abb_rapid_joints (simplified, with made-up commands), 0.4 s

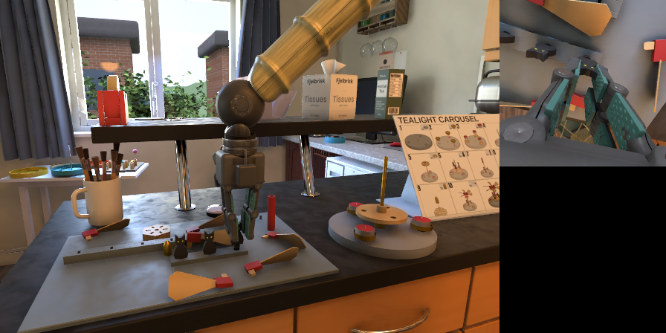R joints 138 42 15 111 117 46 78, 681 -388 71, 1 1 -100, -68 -73 -1, 17. Torso joints 713. Base. Camera 390 101 311, 47 -86 -21, -88 -48 0
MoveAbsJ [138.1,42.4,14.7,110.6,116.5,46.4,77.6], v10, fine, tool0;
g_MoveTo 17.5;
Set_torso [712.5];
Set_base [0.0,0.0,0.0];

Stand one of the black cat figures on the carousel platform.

MoveAbsJ [149.2,46.4,6.7,117.3,112.4,49.2,77.9], v300, fine, tool0;
g_MoveTo 0.0;
Set_base [-0.1,0.0,0.0];
